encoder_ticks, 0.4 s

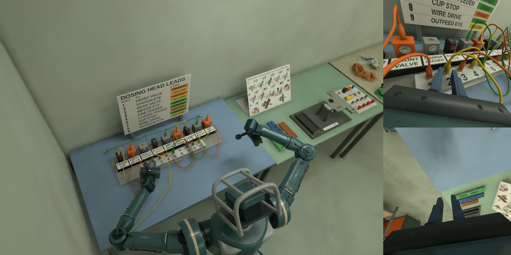R joints 129 52 -113 101 -84 111 -49, 441 -351 208, 1 -41 -91, 100 0 1, 20. L joints 62 65 -75 110 -154 27 56, 591 243 63, 86 -34 -38, -36 -93 1, 20. Torso joints 308. Base. Camera -248 413 1451, 57 -28 -77, -36 -93 7
3516,2642,762,3196,1087,3307,1487,20,2752,2792,1199,3295,293,2354,2686,20,308,0,0,2048

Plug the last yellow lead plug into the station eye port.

3516,2642,762,3196,1087,3307,1487,20,2839,2949,1180,3417,519,2363,2519,20,308,0,0,2048
